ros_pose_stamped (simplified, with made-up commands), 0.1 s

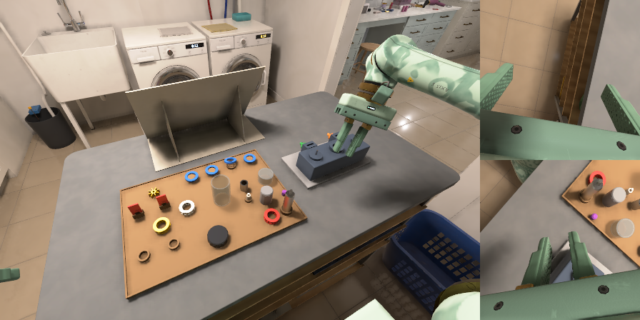R 411 -433 179, -20 43 -88, 61 76 23, 22. L 475 363 80, 42 0 -91, 0 -100 0, 110. Base. Head -25 44. Camera 161 -35 524, 65 -30 -70, -42 -91 0
right_pose: {position: {x: 0.4109, y: -0.4331, z: 0.1793}, orientation: {x: -0.298, y: -0.923, z: -0.179, w: 0.164}}
right_gripper: {position: 0.0224}
left_pose: {position: {x: 0.4752, y: 0.3627, z: 0.0802}, orientation: {x: -0.976, y: 0.000, z: -0.218, w: 0.000}}
left_gripper: {position: 0.1100}
base: {forward: 0.0000, left: 0.0000, turn_left: 0.000}
head: {pan: -0.437, tilt: 0.769}

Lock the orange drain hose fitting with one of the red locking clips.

right_pose: {position: {x: 0.4307, y: -0.3758, z: 0.1682}, orientation: {x: -0.359, y: -0.908, z: -0.158, w: 0.144}}
left_pose: {position: {x: 0.4755, y: 0.3630, z: 0.0798}, orientation: {x: -0.976, y: 0.000, z: -0.217, w: 0.000}}
base: {forward: 0.0000, left: 0.0001, turn_left: 0.000}
